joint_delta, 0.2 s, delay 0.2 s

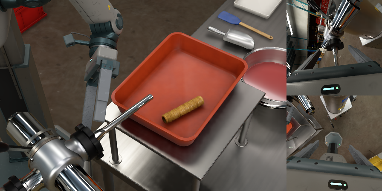R joints 140 13 -84 98 -39 97 -89, 362 29 367, 0 0 -100, 0 -100 0, 128. L joints 146 5 133 143 121 82 -46, 548 397 168, 91 -20 -37, -42 -32 -85, 120. Torso joints 867. Camera 1138 466 944, -65 6 -76, 11 99 -2

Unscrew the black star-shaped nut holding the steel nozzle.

R500500500499500501499500 L456472511475530522531490
